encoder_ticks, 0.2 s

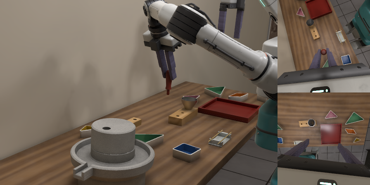R joints 154 52 -121 93 -52 110 -131, 381 -318 351, 0 0 -100, -20 -98 -1, 128. L joints 123 34 -109 88 -44 77 125, 461 80 239, -9 -40 -91, -97 23 -1, 24. Torso joints 370. Base. Camera -129 1367 553, 47 -84 -26, -87 -50 5
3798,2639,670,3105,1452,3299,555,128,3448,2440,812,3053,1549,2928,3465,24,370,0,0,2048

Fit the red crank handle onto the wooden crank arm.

3798,2638,670,3105,1452,3300,555,128,3479,2525,801,3063,1552,2997,3417,0,370,0,0,2048
